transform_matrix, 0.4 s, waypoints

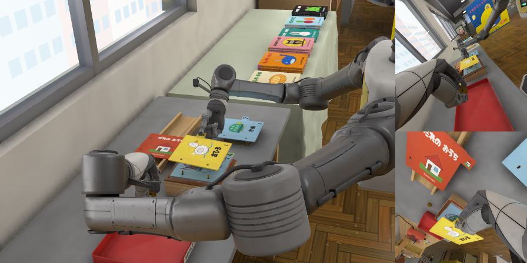R 595 -137 114, -1 100 -4, 0 -4 -100, 0, tips 17 42 134, 18 54 135, 7 48 69, -11 46 61. L 554 315 213, 0 -31 -95, -17 94 -30, 16, tips 16 -33 134, 26 -65 135, 7 -65 134, -11 -47 60. Base. Camera 139 1069 816, 32 -82 -47, -94 -34 -5
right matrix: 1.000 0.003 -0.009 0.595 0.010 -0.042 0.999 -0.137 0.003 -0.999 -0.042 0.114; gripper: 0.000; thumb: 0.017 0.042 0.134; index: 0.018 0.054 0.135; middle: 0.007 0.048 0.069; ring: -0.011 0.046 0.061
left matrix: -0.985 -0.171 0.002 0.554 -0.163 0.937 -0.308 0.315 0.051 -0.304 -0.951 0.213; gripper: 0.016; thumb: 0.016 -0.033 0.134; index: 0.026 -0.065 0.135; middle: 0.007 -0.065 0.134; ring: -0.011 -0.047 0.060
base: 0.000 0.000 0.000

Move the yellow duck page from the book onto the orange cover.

right matrix: 1.000 0.004 -0.010 0.595 0.011 -0.039 0.999 -0.137 0.003 -0.999 -0.039 0.114; thumb: 0.022 0.081 0.113; index: 0.026 0.017 0.111; ring: -0.011 0.045 0.061
left matrix: -0.985 -0.170 0.004 0.554 -0.163 0.937 -0.308 0.315 0.048 -0.304 -0.952 0.213; gripper: 0.001; thumb: 0.013 -0.048 0.130; index: 0.024 -0.058 0.133; middle: 0.007 -0.060 0.131; ring: -0.011 -0.046 0.060
base: 0.000 0.000 -0.001
